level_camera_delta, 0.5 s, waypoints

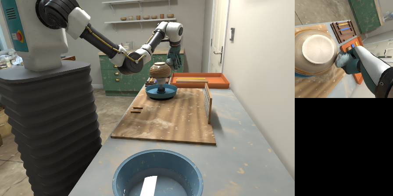R 155 237 1093, 25 95 -15, -21 21 95, 0, tips 17 46 122, 22 59 125, 4 55 125, -13 51 122, -28 54 109. Base. Camera 412, -2 36 93, 100 5 0

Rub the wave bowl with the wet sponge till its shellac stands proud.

R510550444497523521500t501521489i498483493m500493496 B500500500
